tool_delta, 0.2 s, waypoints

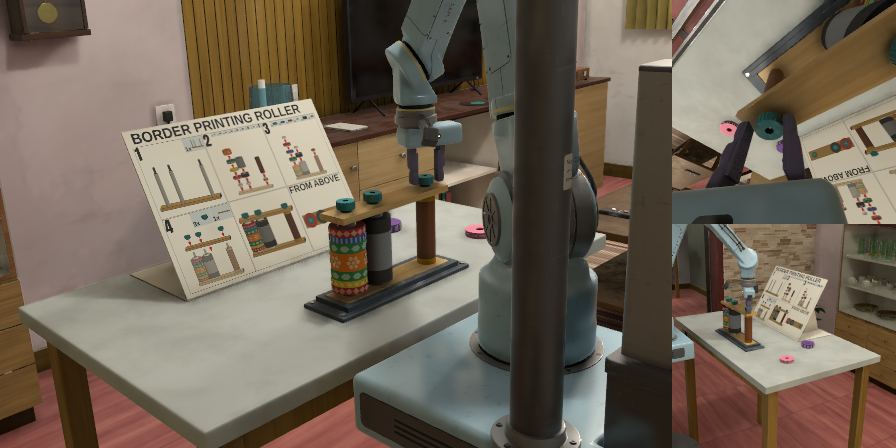R 121 314 1261, 0 100 0, -94 0 -35, 36. Base. Camera 489, -2 30 96, 100 5 0

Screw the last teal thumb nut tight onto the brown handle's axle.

R507498500500500449501
